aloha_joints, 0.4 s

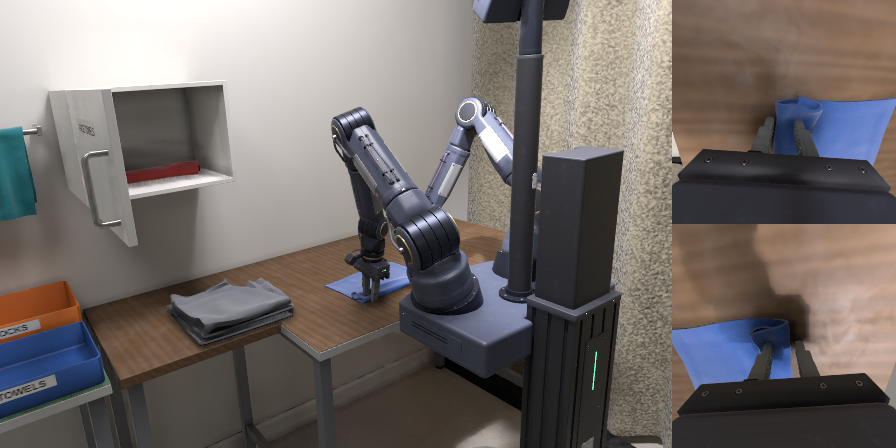R joints -8 51 0 114 -66 22 -21, 427 -121 18, 13 1 -99, -99 -3 -13, 32. L joints -16 53 -4 114 -62 21 -16, 420 98 19, 12 0 -99, 99 3 12, 29. Torso joints 538. Base. Camera -726 942 665, 81 -52 -28, -55 -83 -6
[-0.278, 0.923, -0.067, 1.995, -1.074, 0.365, -0.283, 0.26, -0.147, 0.897, 0.002, 1.995, -1.150, 0.392, -0.373, 0.29, 0.538, 0.000, 0.000, 0.000]

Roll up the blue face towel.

[-0.328, 0.924, -0.119, 2.016, -1.116, 0.319, -0.217, 0.21, -0.188, 0.900, -0.042, 2.011, -1.197, 0.357, -0.309, 0.24, 0.538, 0.000, 0.000, 0.000]
